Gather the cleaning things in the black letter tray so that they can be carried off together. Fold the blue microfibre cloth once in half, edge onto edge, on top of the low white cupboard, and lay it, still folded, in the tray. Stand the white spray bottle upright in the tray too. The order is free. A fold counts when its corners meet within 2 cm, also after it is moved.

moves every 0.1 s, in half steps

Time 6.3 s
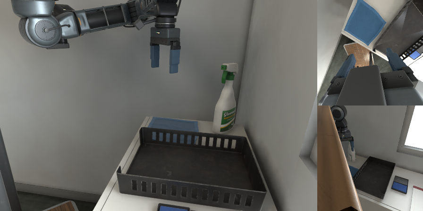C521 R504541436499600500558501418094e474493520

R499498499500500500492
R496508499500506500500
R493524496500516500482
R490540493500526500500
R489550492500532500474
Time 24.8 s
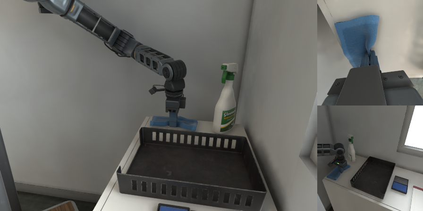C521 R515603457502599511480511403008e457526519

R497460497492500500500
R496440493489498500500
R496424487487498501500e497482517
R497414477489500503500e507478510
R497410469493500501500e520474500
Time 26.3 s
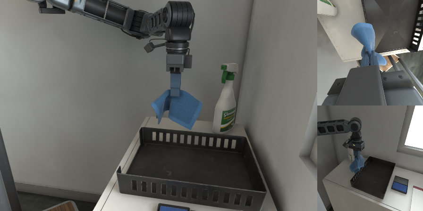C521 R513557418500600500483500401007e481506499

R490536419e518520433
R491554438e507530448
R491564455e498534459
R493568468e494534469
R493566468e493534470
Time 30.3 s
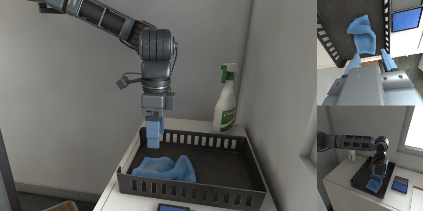C521 R497572378501600500483500401068e485516466

R469446517501500501513
R477460514
R486474509
R493488504
hold
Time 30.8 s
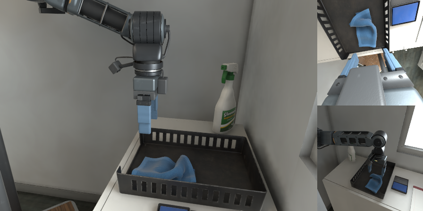C521 R493565380500600500483500401076e486512469

R497498500
hold
R504504499500500500495
R517514494501500499500
R534526491504500499485
R549540487506500500500
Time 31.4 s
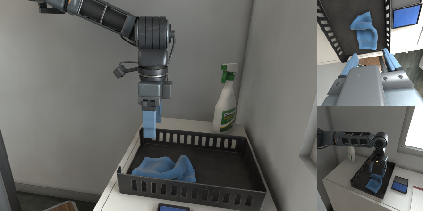C521 R498569379500600502483502401071e487512467

R561550484507500499479e498506462
R568554483507500496500e497508455
R566554484506500497487
R562552485506500497500
R552542487506500497495
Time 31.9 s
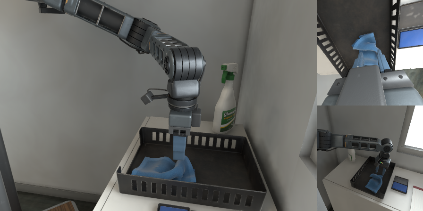C521 R515584375501600508483508402040e486513455

R538528490504500499500
R523514494
hold
hold
hold
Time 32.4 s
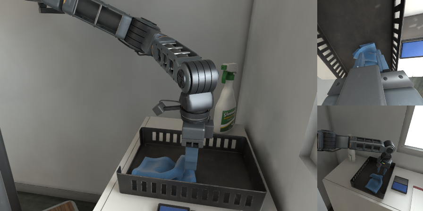C521 R521589374502599510483510402037e486513449

hold
R500506500
R501524499
R501540499
R501548501
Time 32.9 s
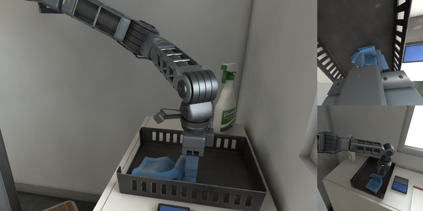C521 R522595374502599510483510402037e485515448

R501546501
R499540501
R497526500
R499512499
R497506500500500500497
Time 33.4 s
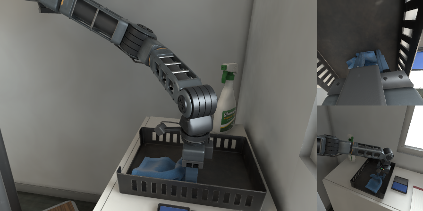C521 R522602374501599511483511402037e483518445

R497502500499500499509
R497500500499500499500
hold
R499502501500500500490
R499502504
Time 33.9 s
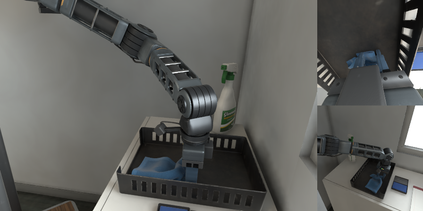C521 R522602374502599511483511402036e483518445

R499500507499500499490
R499500510499500499490
R499500510500500500490
R499500507499500501490
R499502507497500500490
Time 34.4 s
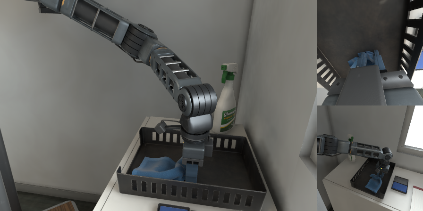C521 R522602376502599510483511402026e483518447

R499502510499500499490
R499500510500500500490
R499500507
R497502503500500500491
R497502503500500500492
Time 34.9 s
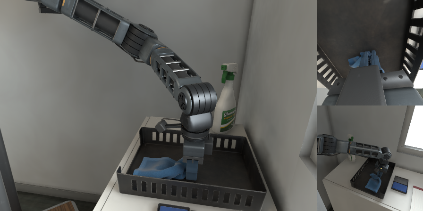C521 R523602378502599511483511402010e483518449

R497502500500500500494
R497502500499500499495
hold
hold
R497502500500500500500
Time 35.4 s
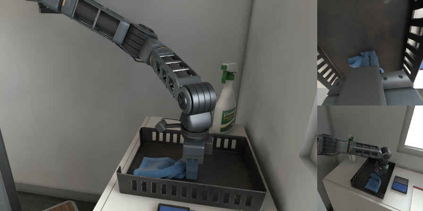C521 R523602378502599510483511402007e483518449

hold
hold
R503490497500506500500
R510478493500510500500
R518472487499516499500
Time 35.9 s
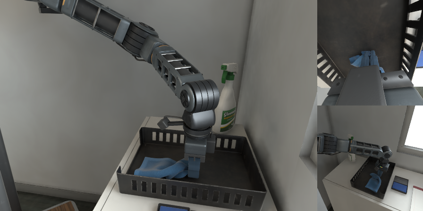C521 R525599377502599510478511403007e484517448

R524474484499520499500
R527488484500520500500
R527500484501516499500
R520508486501512499500
R513510490500508500500
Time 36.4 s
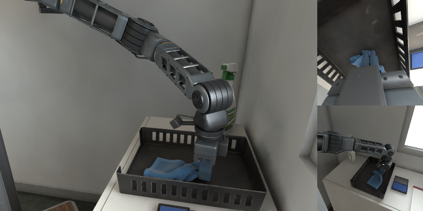C521 R532599373504599510464511407007e484513440

R507506496
R501500499
hold
hold
R492478503
R484458507
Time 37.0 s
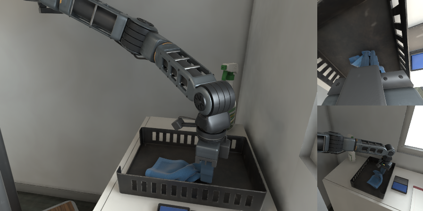C521 R532599372504599510463511408007e484513439

R480444511
R479438513
R477436514
R476438513e510486535
R480446511
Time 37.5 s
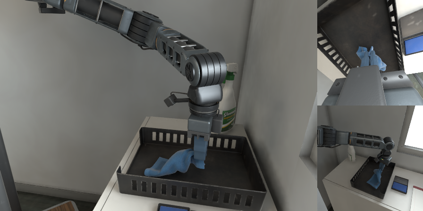C521 R527583376504599510463511408007e488508451

R484458507
R490474504
hold
hold
hold
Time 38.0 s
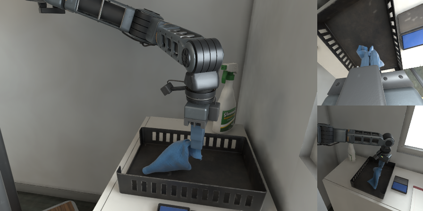C521 R525578377504599510464511407007e489506453

hold
hold
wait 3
R507500490499504499500
R518504479497508500500
R527506473497512503500
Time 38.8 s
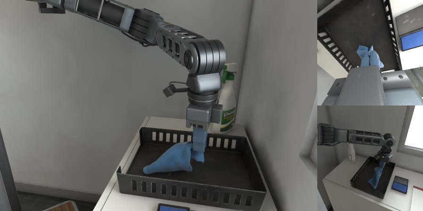C521 R527579374504600509461510408007e489506450

R530506470496512501500
R525506472497510500500
R518504479497508500500
R508500489
hold
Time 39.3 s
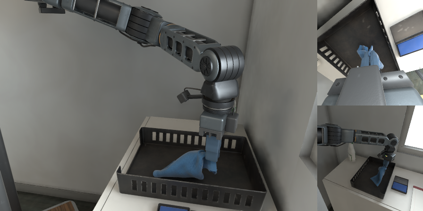C521 R533581368503600506454507412007e488505442

hold
hold
R497496500500502500500
hold
R500498500
R506514500496496501500
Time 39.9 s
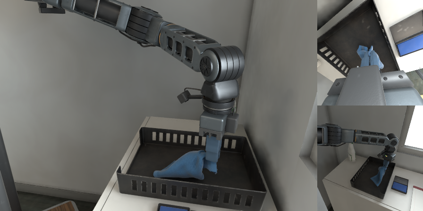C521 R533581368503600506453507412007e487505441

R510532499492492503500
R513542499493492504500
R513544499494494503500
R510544499496496501500
R507542499497496500500
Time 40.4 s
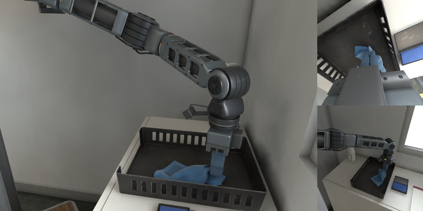C521 R537592368500600501459501409007e484510437

R504538499
R503530500
R501516501
hold
hold
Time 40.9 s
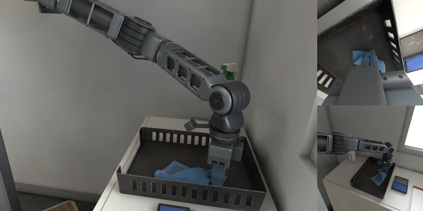C521 R538600368500600500460500408007e482513432

R499498501500500500517
hold
R497496500
hold
hold
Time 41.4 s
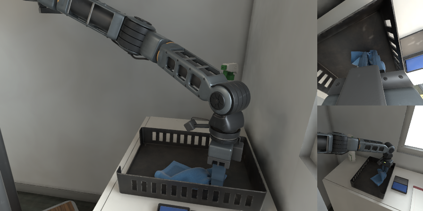C521 R538600368500600500460500408022e482513432

hold
R497494500500500500503
R497478500
R497458500499500499506
R494440503499494499500
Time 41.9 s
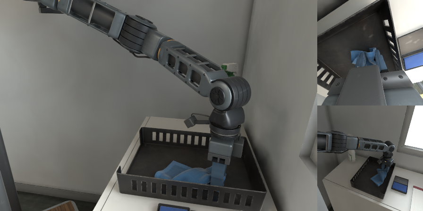C521 R538596368500600500460500408033e483511435

R489432506500486500507
R483438509500478500500e514488540
R477452511500470500506
R473462513500466500500
R473468513500466500506
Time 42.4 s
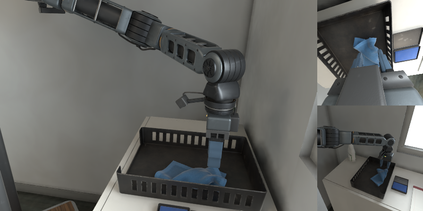C521 R534583370501600500478500402046e487508446

R473470513499466501500
R475470511500466503507
R475470511501466501500
R475470511500466500506
R475470514500466500500
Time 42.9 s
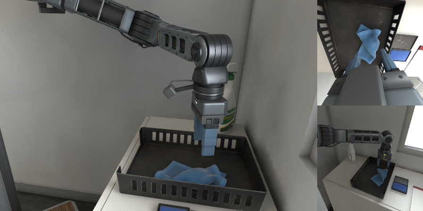C521 R527575373500600500514500401065e488508454

R473470513500466500506
R475470511500466500500
R475472511499468501505e497510520
R476474510499470501500
R479476510500474500500
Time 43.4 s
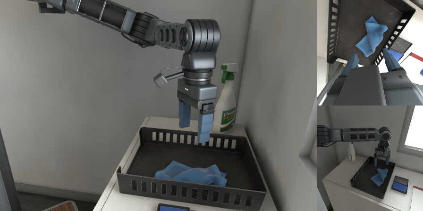C521 R521568376500600499544499410076e488509460

R486486506500484500500
hold
hold
hold
R494512503500492500492
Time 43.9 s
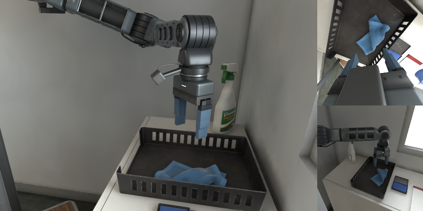C521 R519567377500600499551499414076e488509462

R490528510500482500479
R486542514500476500500
R485552516500472500466
R483556514500470500500
R485554516500468500471
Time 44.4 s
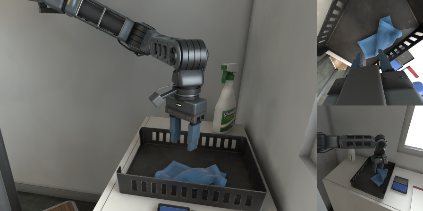C521 R516579381500600500569500427049e484517465

R485556516500470500500e476544513
R485556516500472500485e475546511
R487556513500478500500
R492552509500486500500
R494542503
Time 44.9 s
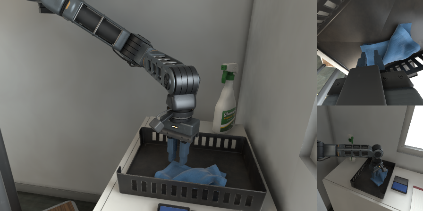C521 R513597384500600500584500445025e479527467

R497530500500498500500
R500514500
hold
R497496500
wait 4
R497498500
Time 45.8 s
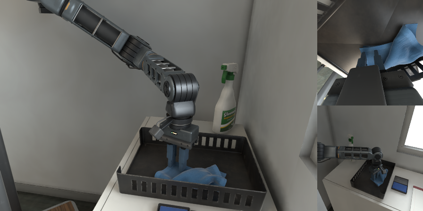C521 R513600384500600500584500446025e478529466

R497500500
hold
R499500499
R499500499
R496500501500494500500
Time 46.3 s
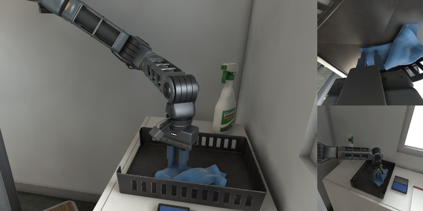C521 R513601384500600500584500446025e477529466

R489500506500486500500
R483500506500480500500
R480500506500476500500
R480500506500476500500
R477498506500476500500
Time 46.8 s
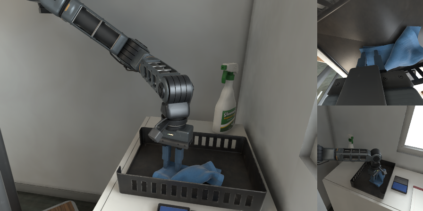C521 R510601385500600500592500462025e475532468

R476498507500476500500
R475500506500476500500
R473500507500476500500
R468500510500480500500
R466500512500484500500
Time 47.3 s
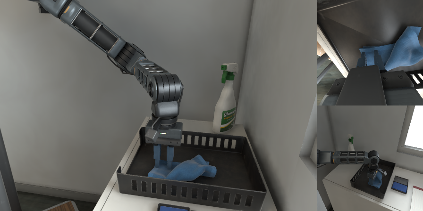C521 R503601387500600500598500483025e471537472

R466500514500488500500
R466500514501490501500
R470500513501492501500
R477500509500496500500
R487500504
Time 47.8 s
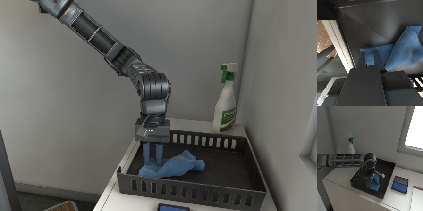C521 R495601391500600499600500491025e467541476

hold
hold
hold
R497482500501500501503
R500464500501502501511
R513448496500510500500
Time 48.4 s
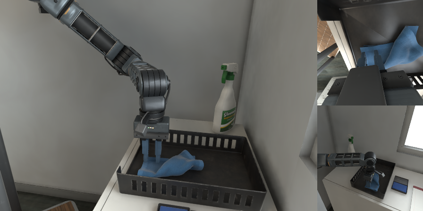C521 R495598391500600500600500491025e468539476

R525442491500518500519
R537450488500524500500
R544464487500530500512
R549472487500532500500e528464477
R548474486500532500505e524468476
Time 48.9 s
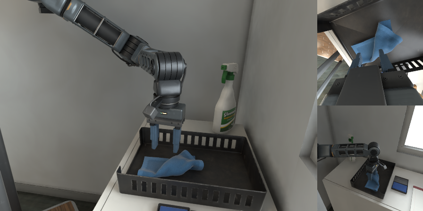C521 R506587388499600500595500468052e477529473

R540478488500528500500
R531482491500522500500
R516490496
hold
hold
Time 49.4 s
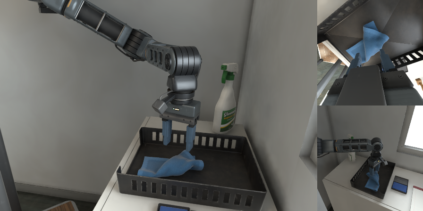C521 R513584386499600500588501453056e481524469

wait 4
R497498500
hold
hold
R497496500
R497498500500502500496
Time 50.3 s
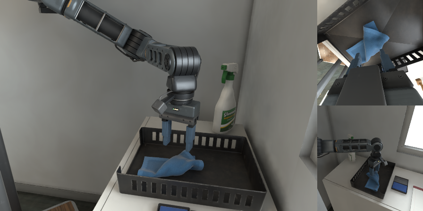C521 R513584386499600500588501453056e481524470

R494508500493504504500
R492518500483506509492
R490526499477508511500
R490530499476508513493
R490536499480508511500
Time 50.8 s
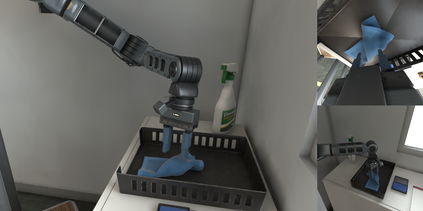C521 R511590386490598486586501448046e476529474

R492540500485506510500
R494536500492504506500
R497526500
R499512499
R497502500
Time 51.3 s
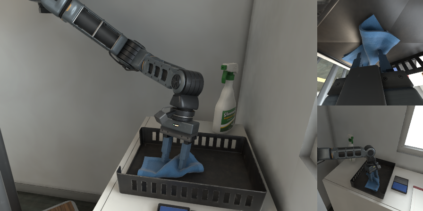C521 R510599386485597479584501445046e473534475

hold
R499498501
hold
hold
R499498499
R499500499
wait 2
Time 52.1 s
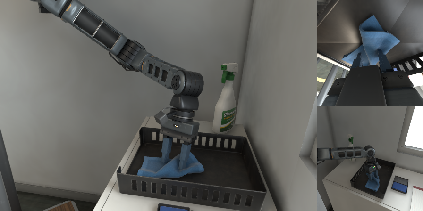C521 R510599386485597479584501445046e473534475

R497500500
hold
hold
R496498499500500500507
R497500497500506500500
R500500494500512500515
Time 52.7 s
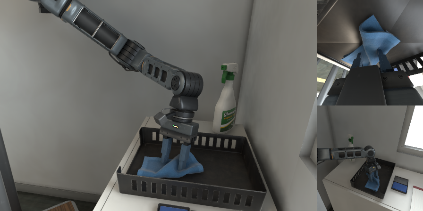C521 R510600385485597479583501444046e473534475

R503498494500516500500
R501498493500518500516
R501498493500518500500
R500498492500518500509
R500498492500518500500
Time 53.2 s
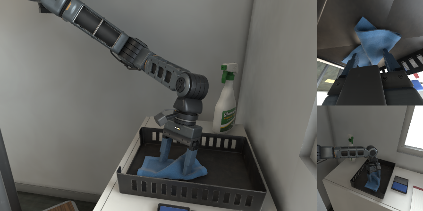C521 R511600384482597482573501431078e476531471

R500500492500518500509
R499498493500518500500
R497498492500518500507
R497498492500516500500
R496498493500514500500
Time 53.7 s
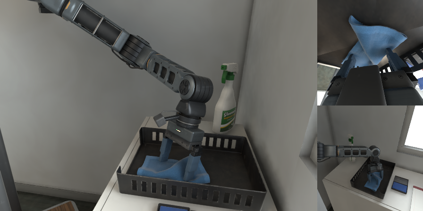C521 R511600382478596485560501420094e478529466

R496498496
R499500499
hold
hold
R501482501
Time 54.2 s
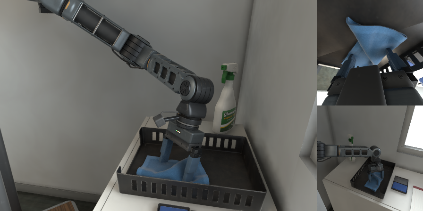C521 R511601381478596486558501418094e478528465

R506464506500500497497
R513446510501498496500
R517438511506492494492
R523438511510486490500
R526446514513480484490
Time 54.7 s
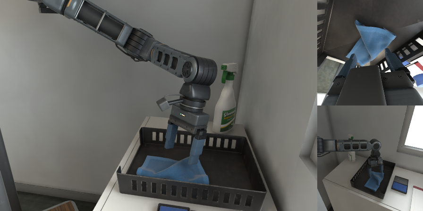C521 R516588383484598488562501422086e482522469

R524452513514478483500
R524458513514478483496
R521464510513482484500e510482496
R517470508510484487500
R509480503
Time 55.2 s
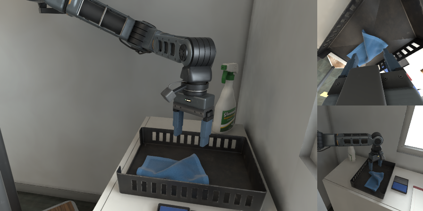C521 R522578387499600499576500435076e485516469

R501490501503498497500
hold
R497498500500500500500
R497498500500502500497
R497500503500512500500
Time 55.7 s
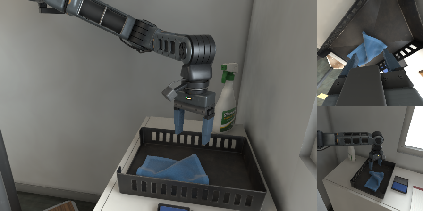C521 R523577387501600500576499435076e485515469

R499504507500524500500
R500506508500532500500
R499504510500536500500
R499504510500536500490
R499506510500536500486
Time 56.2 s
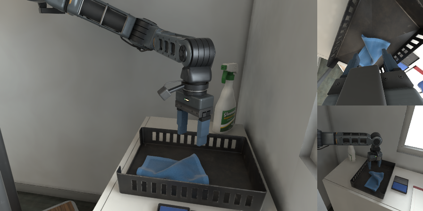C521 R523579389500600499554499416064e486513471

R499506510501536499500
R499506510501536499495
R499506510500536500500
R499506510500534500495e497502509
R499504510500534500500e499502507
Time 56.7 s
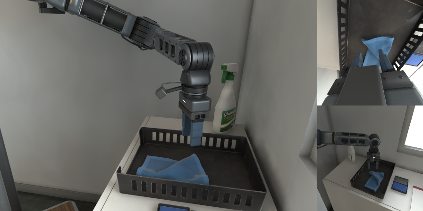C521 R523582392500600500523500403049e486512473

R499506510501536499496e499498510
R499506510501536499500
R499506507500536500495
R500506508500536500500
R499504510500534500496
